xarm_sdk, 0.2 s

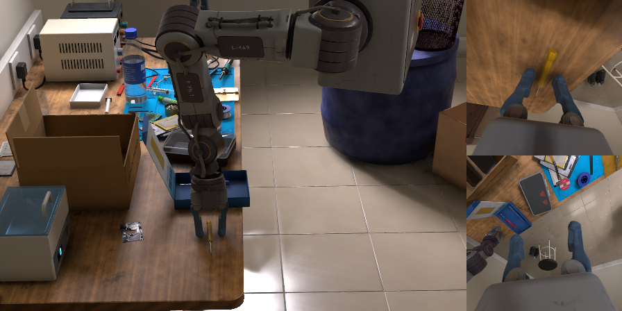R 407 -121 1081, 0 0 -100, 0 -100 0, 72. L 273 226 766, -9 20 -98, -93 -36 1, 28. Base. Camera -182 1458 1689, 27 -83 -50, -95 -30 -2
right.set_servo_cartesian([407.2, -121.0, 1080.6, 180.0, 0.0, 0.0])
right.set_gripper_position(850)
left.set_servo_cartesian([272.8, 225.9, 765.8, 179.7, 12.8, -68.8])
left.set_gripper_position(332)
base.move(0.0, 0.0, 0.0)

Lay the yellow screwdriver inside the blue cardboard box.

right.set_servo_cartesian([407.0, -121.1, 1080.4, 180.0, 0.0, 0.0])
left.set_servo_cartesian([273.0, 226.0, 761.7, 179.8, 12.8, -68.8])
left.set_gripper_position(336)
base.move(0.1, 0.0, 0.0)
